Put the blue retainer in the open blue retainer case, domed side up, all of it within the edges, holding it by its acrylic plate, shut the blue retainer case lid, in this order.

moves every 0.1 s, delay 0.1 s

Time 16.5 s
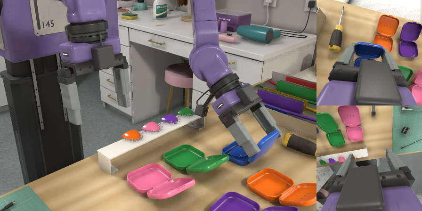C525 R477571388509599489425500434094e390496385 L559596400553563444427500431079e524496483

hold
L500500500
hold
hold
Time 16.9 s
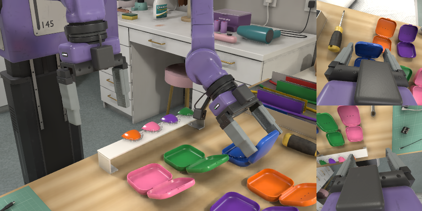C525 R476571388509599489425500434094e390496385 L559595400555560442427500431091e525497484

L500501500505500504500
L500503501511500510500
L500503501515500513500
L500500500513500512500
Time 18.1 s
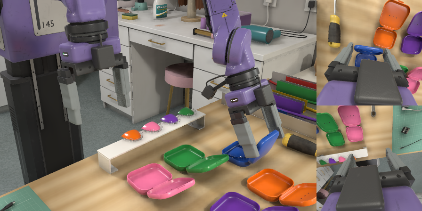C525 R477571388509599489425500434094e390496385 L559597399527593473428501431091e530505484

L497500503519501521500
L497500502515501516500
L498499502509500509500
hold
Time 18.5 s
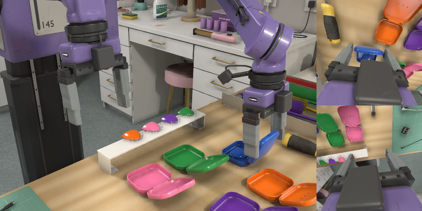C525 R477571388509599489425500434094e390496385 L558597400504600495427500432091e527520478

hold
hold
hold
L500500500500500500485
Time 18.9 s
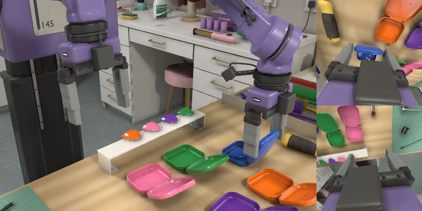C525 R477571388509599489425500434094e390496385 L558596400502600498427500432091e527520477

hold
L500500500
hold
hold
L500500500500500500496e503504502
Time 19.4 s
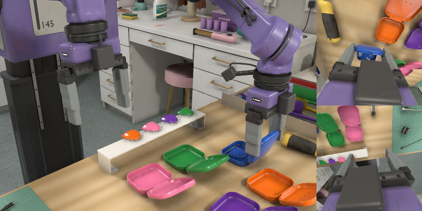C525 R476571388509599489425500434094e390496385 L558597400502600498427500432079e527520477

Le505507503
Le506508505
Le506509506
L500499501497500496500
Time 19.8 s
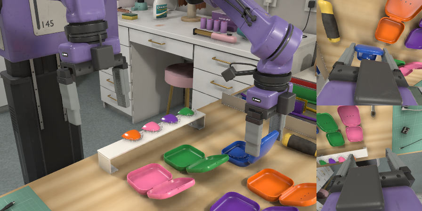C525 R477571388509599489425500434094e390496385 L558597400502600498427500432079e529523479

L498498502491500490500
L496497504485500485500e526463536
L493497507480500480500e522457538
L492498509477500478500e512456532
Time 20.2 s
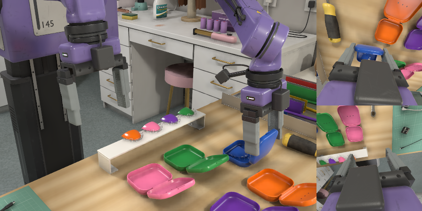C525 R476571388509599489425500434094e390496385 L558596401515598486427501431079e537513489

L490499509476501476500e500457520
L489501509477501477500e493466509
L489503509478501478500e493480503
L490503507480501481500
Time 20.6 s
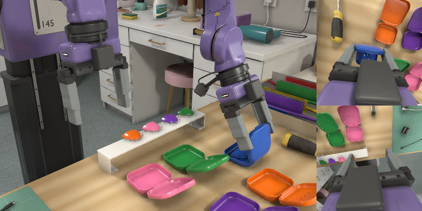C525 R476571388509599489425500434094e391496385 L555596404541582460428502431079e536500494

L493502505483501485500
L496501502488501489500
hold
L499500499498500497512
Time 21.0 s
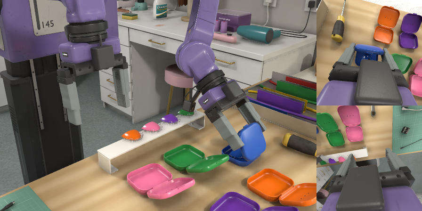C525 R477571388509599489425500434094e390496385 L552597406553564445427501431079e537502494

hold
hold
hold
L501498500502500502500
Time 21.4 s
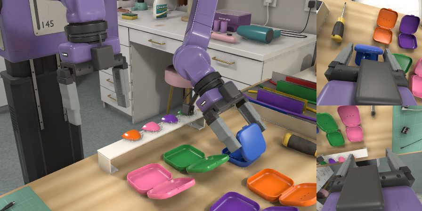C525 R476571388509599489425500434094e390496385 L552597406554563445428502431091e537503494

L502494500507500507500
L502489500513499513500
L502485500517499518500
L500482499518499520500e493484502
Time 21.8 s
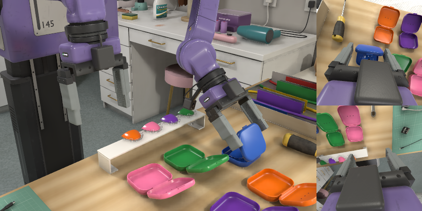C525 R477571388509599489425500434094e390496385 L553595406548573452428502431091e534496494

L500481499518499520500e503499505
L499484499517500519500
L499488501514500515500
L499492501509500511500
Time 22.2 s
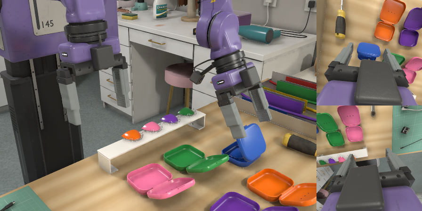C525 R476571388509599489425500434094e390496385 L553588406530591470428501430091e535497495

hold
L499498500
hold
hold
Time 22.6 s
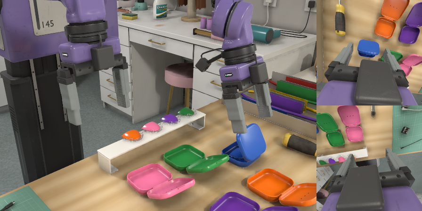C525 R476571388509599489425500434094e390496385 L553587406524594475428500430091e536499495

L500500500500500500460
L500500500500500500460
L500500500500500500460
L500500501500500500482
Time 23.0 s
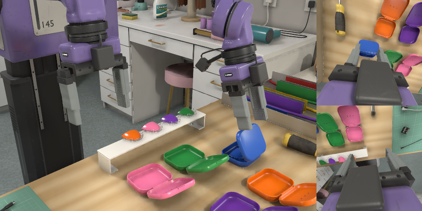C525 R476571388509599489425500434094e390496385 L553587406524594475428500430050e536499495

hold
L500500500
L499501500
L495506504502501501500
L489512509503501503500
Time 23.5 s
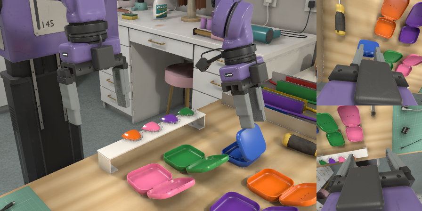C525 R477571388509599489425500434094e390496385 L553587406524594475428500430034e536499495

L484519514507501507500
L483522517511500511500
L484523516513500513500
L486523513513500513500
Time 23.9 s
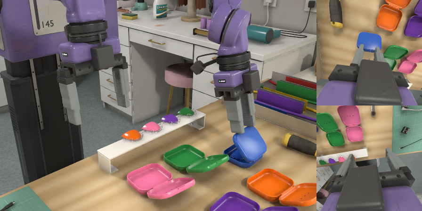C525 R476571388509599489425500434094e390496385 L548593411515598484428500431034e537502494

L489521509511500511500
L493519507510500509500
L495515505508500508500
L497512503506500506500
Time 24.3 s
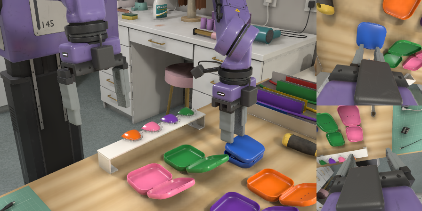C525 R477571388509599489425500434094e390496385 L544601414502600498428500431034e537509490

L498508502503501504500
hold
hold
hold
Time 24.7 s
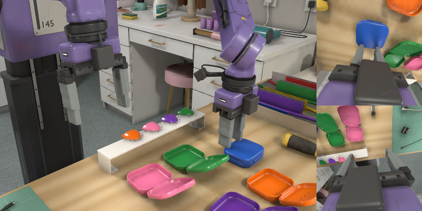C525 R476571388509599489425500434094e390496385 L544603415498600502427500431034e536512489

L500490501e502497503
L499476501501500500540e502490507
L497458504500499500540
L492449508500499500540
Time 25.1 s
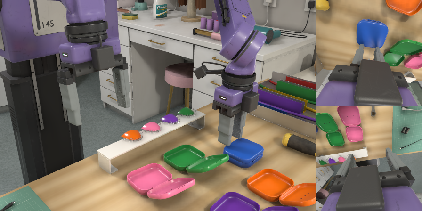C525 R477571388509599489425500434094e390496385 L544598415498600502427500431048e537508491

L490451510500500500530
L491461509
L495477506
hold
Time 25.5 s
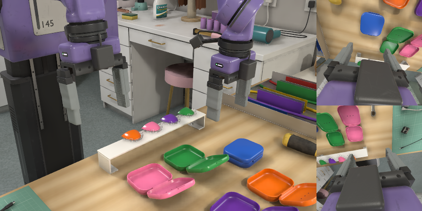C525 R476571388509599489425500434094e390496385 L540582418498600502427500431094e537499496

hold
hold
hold
hold
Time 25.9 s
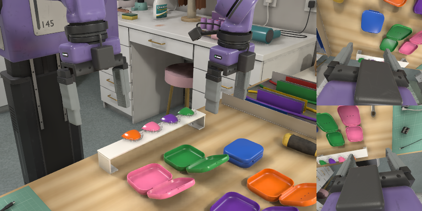C525 R477571388509599489425500434094e390496385 L540581419498600502427500431094e537498496

hold
hold
hold
hold
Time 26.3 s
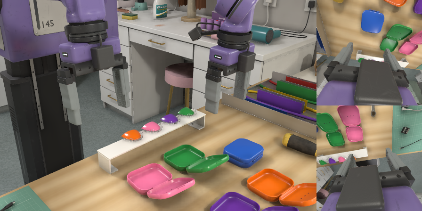C525 R477571388509599489425500434094e390496385 L540581419498600502427500431094e537498496

hold
hold
hold
hold
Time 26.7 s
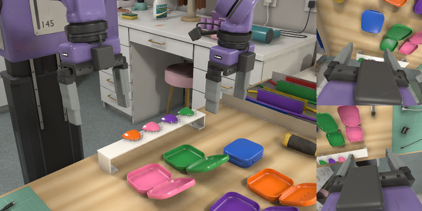C525 R477571388509599489425500434094e390496385 L540581419498600502427500431094e537498496

done
